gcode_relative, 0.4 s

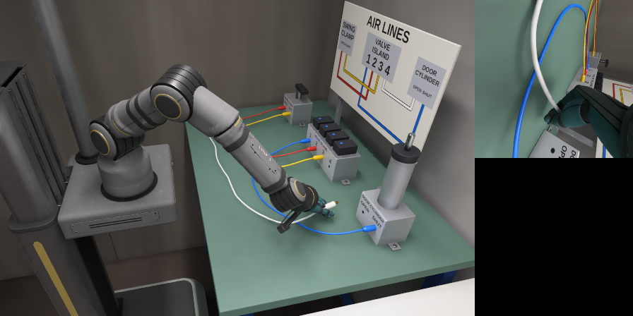R 568 -178 26, 72 -24 -65, 20 97 -14, 0, tips 7 39 104, 16 36 103, 5 38 52. Base. Camera 198 -746 655, 17 80 -58, 98 -21 0

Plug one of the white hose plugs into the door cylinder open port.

G91 G1 X-6.3 Y10.2 Z-10.0 A5.2 B-3.1 C-3.0 S0.0
M100 (thumb) 0.2 -4.8 1.2
M100 (index) -0.2 5.4 1.9
